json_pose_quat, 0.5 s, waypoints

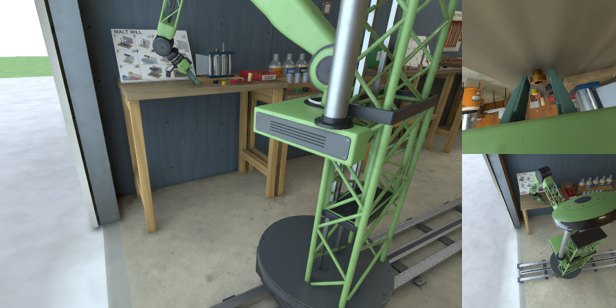R 804 23 812, -15 -62 -77, 97 -23 0, 37. Base. Camera -367 773 1018, 70 -59 -40, -64 -77 1
{"arm": {"position": [0.804, 0.023, 0.812], "rotation": [0.211, 0.738, 0.583, -0.267], "gripper": 0.037}, "base": [0.000, 0.000, 0.000]}

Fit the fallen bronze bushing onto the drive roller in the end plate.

{"arm": {"position": [0.805, 0.028, 0.812], "rotation": [0.030, 0.784, 0.619, -0.039]}}
